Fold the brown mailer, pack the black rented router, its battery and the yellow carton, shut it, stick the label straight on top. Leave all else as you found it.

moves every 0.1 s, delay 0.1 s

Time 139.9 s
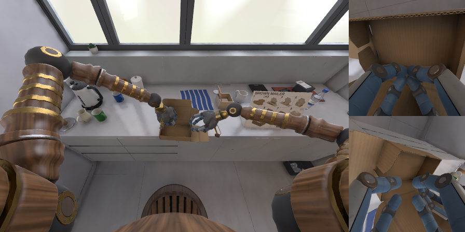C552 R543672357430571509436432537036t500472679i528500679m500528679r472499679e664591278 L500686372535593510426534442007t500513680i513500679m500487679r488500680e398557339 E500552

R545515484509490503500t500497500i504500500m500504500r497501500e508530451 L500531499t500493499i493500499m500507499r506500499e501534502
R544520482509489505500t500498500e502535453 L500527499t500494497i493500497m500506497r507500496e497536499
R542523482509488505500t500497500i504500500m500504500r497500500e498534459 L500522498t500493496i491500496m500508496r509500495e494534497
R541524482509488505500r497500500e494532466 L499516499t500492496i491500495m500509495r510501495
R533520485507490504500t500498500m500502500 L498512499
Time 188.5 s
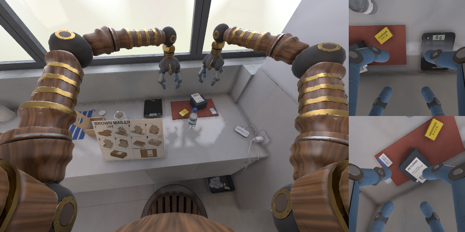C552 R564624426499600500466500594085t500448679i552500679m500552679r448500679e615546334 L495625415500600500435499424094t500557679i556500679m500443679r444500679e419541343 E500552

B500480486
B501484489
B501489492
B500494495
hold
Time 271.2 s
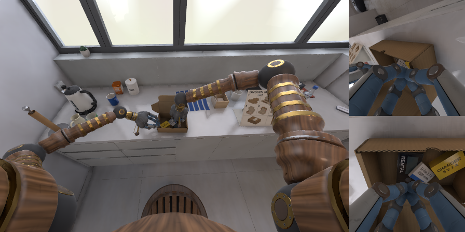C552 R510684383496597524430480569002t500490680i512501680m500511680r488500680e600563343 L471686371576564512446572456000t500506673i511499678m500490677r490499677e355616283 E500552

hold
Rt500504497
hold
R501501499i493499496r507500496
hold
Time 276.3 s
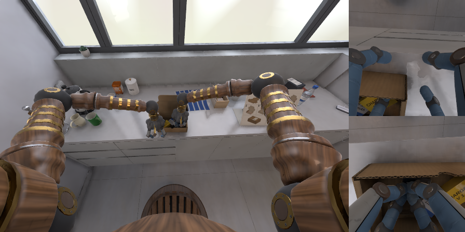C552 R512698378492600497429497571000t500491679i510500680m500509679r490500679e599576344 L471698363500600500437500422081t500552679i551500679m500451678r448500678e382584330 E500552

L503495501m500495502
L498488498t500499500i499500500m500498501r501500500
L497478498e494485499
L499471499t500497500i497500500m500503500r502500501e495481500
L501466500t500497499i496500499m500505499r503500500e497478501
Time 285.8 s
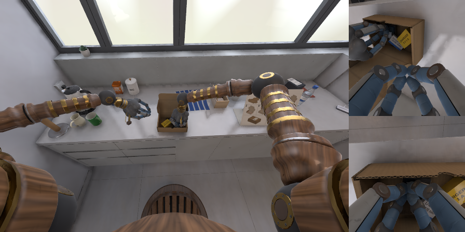C552 R512698378493600497429497571000t500492679i510500680m500509679r490500679e600576343 L455659378555579527447558438010t500515679i514500680m502486679r485498679e345574290 E500552

R498481497502497503500t500514491i477500485m500479486r521500487e506488499 L509474504501499510500t500503500
R498471497504496504500t500498498i498500496m500500497r501500497 L508474502500499510500t500504500i505500500m500495500r496501500e513462522
R498467496504495505500t500493501i505500499m500506500r495500500 L508474502500499510500m499497500r497501500e515464522
R501469492504494505500t500496500i503500499r496500500 L507476503500498510500t500504500i504500500m499496500r496501500e516469521
R506472486504495504500t500495500i504500499m500505500r495500500 L508477504500498509500t500502500i502500500m499498500r498501500e518470520
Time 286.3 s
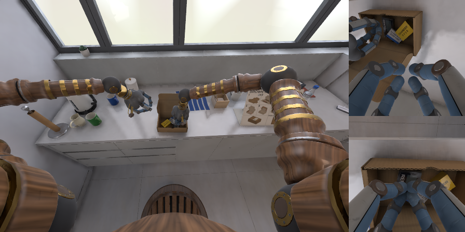C552 R510684376486599502424488564008t500486679i514500679m500513679r486500679e607566341 L458645380539587529439548437020t500520678i519500679m501481679r481499679e351554300 E500552

R511474481503495503500t500496500i504500500m500505500r496500500 L509477505500499509500t500504501i505500500m499495501r495500500e520470520
R514475480503496503500t500494500i506500500m500506500r494500500 L509478505500499510500t500501500i502500500m499498500r498500500e521472520
R517477483503496503500t500496500m500504500r496500500 L512479507500499510500t500505500i506500500m499495500r495500500e525474523
R521480487502497503500t500495500i505500500m500505500r495500500 L516482510498499509500t500501500i501500500m500499500r499500500e530479527
R526484493501497503500t500496500i505500500m500504500r495500500 L522486514496499508500t500505500i506500500m500495500r494501500e535484531
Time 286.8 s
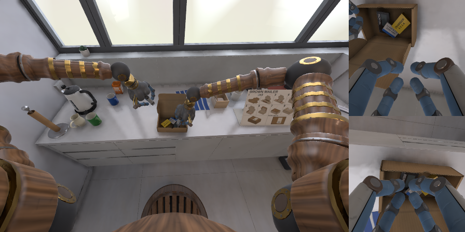C552 R518671367480598507421479557020t500480679i520500679m500520679r480500679e621555333 L463634385523593528433536435030t500525679i524500679m500476679r476499679e363538311 E500552

R529487498501497502500t500494500i506500500m500506500r494500500 L528490519495500508500t500501500i501500500m500499500r499501500e543491537
R530488502502497502500m500505500r495500500 L533493522494500508500t500506500i506500500m500494500r493500500e548495539
R530488503502497503500t500495500i505500500m500505500r495500500 L536494522493500507500t500502500i502500500m500498500r498500500e552501539
R531489504503495504500t500496500i505500500m500505500r495500500 L536494522493500507500t500506500i506500500m500494500r494500500e554505537
R530490504505493505500t500495500i505500500m500505500r495500500 L536495522493499507500t500502500i502500500m500498500r498500500e557506534
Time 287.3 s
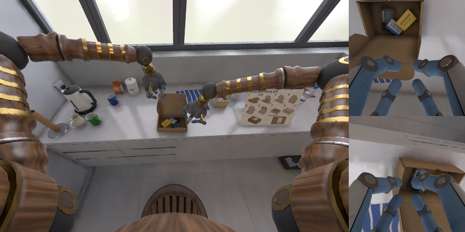C552 R534664368474596510418473551035t500472679i527500679m500527679r473500678e637551320 L480630396509598516429518432039t500530679i529500679m500471679r471500679e388535329 E500552

R529491505507492506500t500496500i505500500m500505500r495500500 L534498521493500507500t500506500i506500500m500494500r494500500e556509530
R528492507508490508500t500495500i505500500m500505500r495500500 L531502519493500507500i505500500m500494500r495500500e554513526
R526493509509488509500t500495500i505500500m500506500r495500500 L521509513494500504500m500495500e542516520
R525495510510488510500t500495500i505500500r495500500 L508516504496500502500
R523495510510488510500t500496500i505500500m500505500r495500500 L499520500497500501500
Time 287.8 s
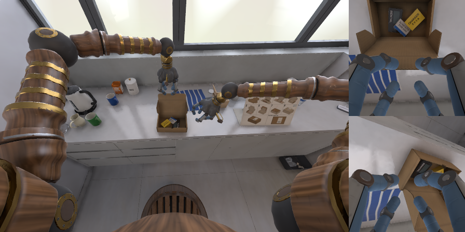C552 R548660373457589517416454528050t500465679i534500679m500534679r466500678e654556301 L493633404500600503428502430051t500535679i535500679m500464679r465500679e410541341 E500552

R522494509510488509500t500493500i508500500m500508500r492500500 L497521498497500500500
R516495507508491507500 L498515498
R507499502 L499506499
hold
Li499500500r501500500
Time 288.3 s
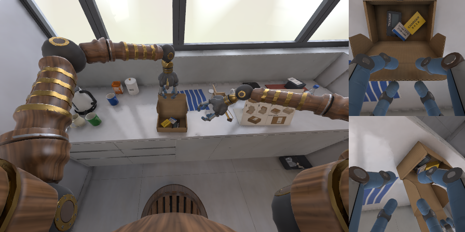C552 R555658376446582520419443512064t500458679i542500679m500542679r458500678e661567290 L493640404500600500428500430052t500535679i535500679m500464679r465500679e411546342 E500552

L498500499t500494500i494500500m500506500r506500500
Lt500489500i488500500m500512500r512500500
Lt500489500i488500500m500512500r512500500
Lt500488500i487500500m500513500r513500500
Lt500488500i487500499m500513499r513500499
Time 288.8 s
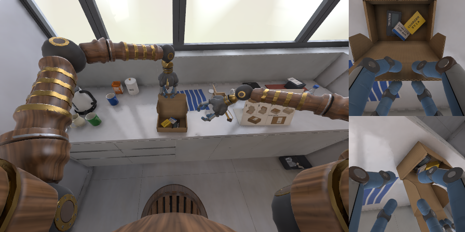C552 R555658376446582520419443512065t500458679i542500679m500542679r458500678e661567290 L493640404500600500428500430028t500523679i523500679m500476679r477500679e411546342 E500552

Lt500497498i494500497m500505497r506500497
Lt500489494i482500490m500518490r518500490
Lt500497500i497500500m500503500r503500500
Lt500493498i491500496m500509497r509500496
Lt500487492i480499487m500519488r520500487
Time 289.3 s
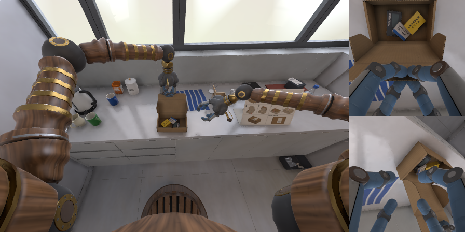C552 R555658376446582520418443512065t500458679i542500679m500542679r458500678e661567290 L493640404500600500428500430008t500514678i513501677m500487677r487499677e411545342 E500552

R499499499 Lt500479484i469499475m501531476r532501475
Lt500481486i471499478m501528478r529501478
Li472498479m501528479
Lt500482488
hold
Lr529501478
L499499499
L499501499
L499502497504500500500
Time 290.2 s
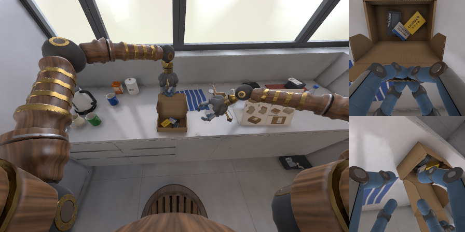C552 R555658376446582520418443512065t500458679i542500679m500542679r458500678e661567290 L493640404500600500428500430004t500512675i511501675m500489675r489499675e411546342 E500552

L498503494512500500500e490490495
L498504492517500499500e486483492
L498504491518500499500
L498506492518500500500
L498507493518500500500
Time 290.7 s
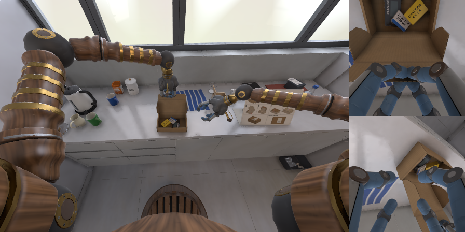C552 R555658377446582520419443512065t500458679i542500679m500542679r458500678e661568291 L493641403500596528429520433004t500512675i511502675m499489675r489499675e405537339 E500552

L498509493518500499500i473496480m502528479r529502478e498493497
L498510493518500500500e500497499
L498512493518500500500e501505502
L498513494518500500500e501511504
L498513494518500500500e502518506
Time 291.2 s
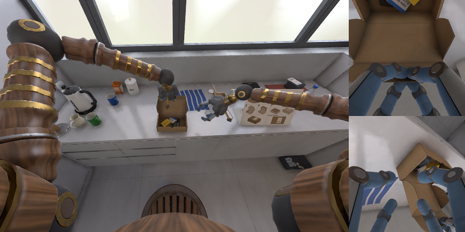C552 R555658377446582520419443512065t500458679i542500679m500542679r458500678e661568291 L493643401500583556429539442003t500511675i510501675m500489675r489499675e404535338 E500552

L499514495518500499500e503525508
L499514496518500499500e505528509
L499514496518500500500e509531510
L499514496518500500500e511534510
L499514496518500500500e511537509
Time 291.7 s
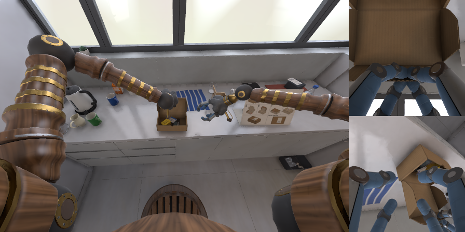C552 R555658377446582520418443512065t500458679i542500679m500542679r458500678e661568291 L493647401501559580429557459003t500511675i510501675m499489675r489499675e407548342 E500552

L499515497518500500500e512538508
Re499501502 L499515498518500500500i473495480m502529478e516536508
L499515499518500500500
L499516500517500499500e507550502
L499518501517500499500e499560497
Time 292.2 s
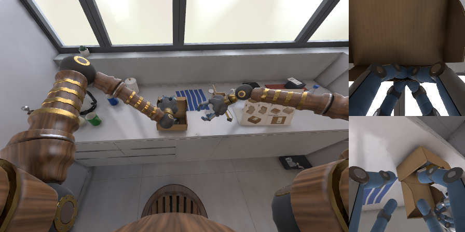C552 R555658377446582520418443512065t500458679i542500679m500542679r458500678e661567291 L493653402501525597429569483004t500512675i510501675m499488675r489499675e412569345 E500552

L499518502517500500500e502557495
L499510497508500500500e494538493
L499498491494500500500e477514491
L499489488485500500500t499483488i473494479m504529477r529504478e471494492
L499486488482501500500t499483488r529502478e477480495
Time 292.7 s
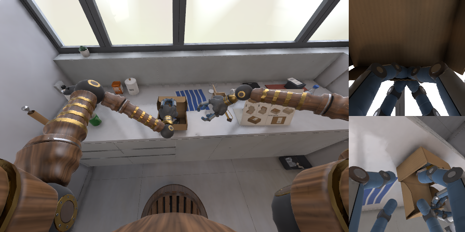C552 R555658377446582520419443512065t500458679i542500679m500542679r458500678e661567291 L493654401500517598429570488004t500512675i510501675m499488675r489498675e405583341 E500552

L499486489481501500500m501528479e482472497
L499487491481500501500
L499487491482500501500
L499488490482500500500t499484489i474497481m501527480r527501480
L499491492487500500500t500492496i487497492m500514492r514501492
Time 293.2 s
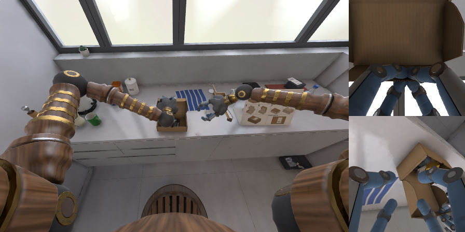C552 R555658377446582520419443512065t500458679i542500679m500542679r458500678e661567291 L493648395500548587429562466003t500511675i510501675m499489675r490499675e397569339 E500552

L499495496494501500500t500501500i500500501m500500501r501500500
Li501500500m500499500r499500500
Lt500501499i501500499m500499499r499500499
Lt500501499i502499499m500499499r499500499
Lt500503499i503499499m500498499r498500499
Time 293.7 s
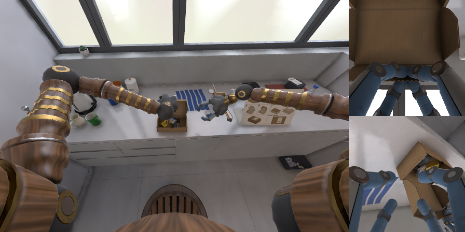C552 R555658377446582520419443512065t500458679i542500679m500542679r458500678e661567290 L493646394501556583429558461009t500514676i513501675m499486676r486498676e396567339 E500552

Lt500512501i512499501m501489501r489501501
Lt500520503i521499503m501483503r482501503
Lt500516503i518499503m501484503r483501503
Li511500503m500489502r488501502
Lt500502501i504500501m500495501
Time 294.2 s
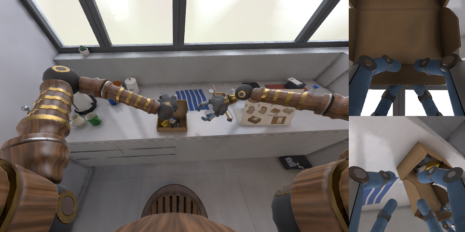C552 R555658377446582520418443512065t500458679i542500679m500542679r458500678e661567290 L493646394501556583429558461045t500533678i532500678m500469678r469499678e396567339 E500552

Li502500501m500497501
L499497495t500503500i504500500m500496500r496500500e502496501
L499493489t500501500i501500500m500499500r499500500
L499490485t500505500i505500500m500495500r495500500
L498489485t500501500i501500500m500498500r499500500
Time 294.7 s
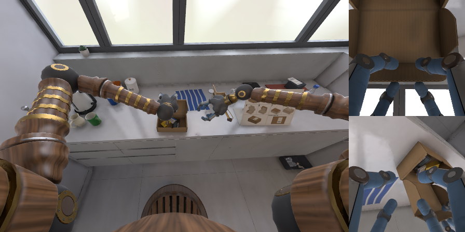C552 R555657376446582520419443512065t500458679i542500679m500542679r458500678e661567290 L493644390501556583429558461051t500536679i535500679m500465679r465500678e396565339 E500552

L499490485t500506500i507500500m500493500r493500500
L499490486i505500500
L499493489e500497501
Re498499504 Le502497501
L499499498
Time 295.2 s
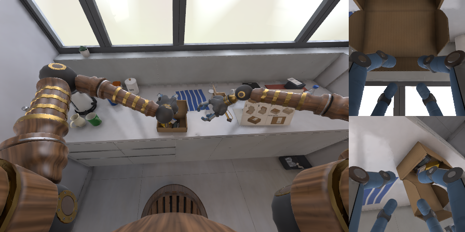C552 R555659377446582520419443512065t500458679i542500679m500542679r458500678e661567291 L493641385501556583429558462064t500541679i541500679m500458679r458500678e395564339 E500552

hold
hold
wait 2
R497499498 L498500498
hold
L498499498
